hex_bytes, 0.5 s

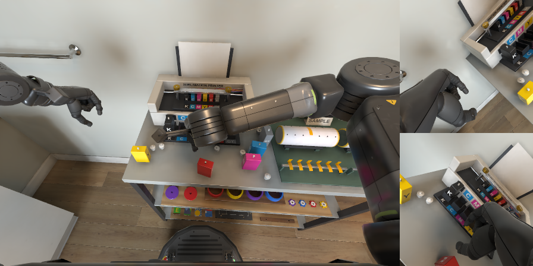R -22 444 315, 0 100 0, -22 0 98, 23, tips 15 21 125, 15 73 126, 7 44 74, -10 40 66, -21 39 60. L -340 371 362, 1 100 0, -27 1 -96, 21, tips 15 -22 124, 15 -72 126, 7 -44 74, -10 -40 66, -21 -39 59. Base. Head 0 50. Camera 563, 0 78 62, 100 0 0

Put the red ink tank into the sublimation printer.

6EA5D97D37EE811C73C258008008008008008008008008008008008008008008007FD802801800800800C8F800800800800800800800800800800800800800800800800800800800800
